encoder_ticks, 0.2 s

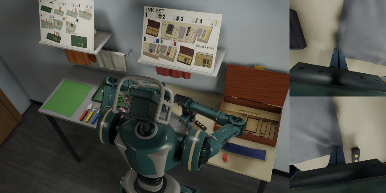R joints 64 25 -87 100 66 -86 7, 405 -56 22, 0 0 -100, 93 -38 0, 2. L joints 83 30 -109 88 84 -67 -48, 477 133 20, 0 -1 -100, -95 32 0, 3. Torso joints 430. Base. Camera -568 -419 1512, 56 36 -75, 39 -91 -15
2779,2331,1055,3183,2795,1072,2132,2,2991,2386,811,3054,3006,1280,1502,3,430,0,0,2048

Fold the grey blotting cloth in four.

2785,2316,1057,3149,2803,1076,2092,0,2990,2394,813,3049,3008,1280,1512,4,430,0,0,2048
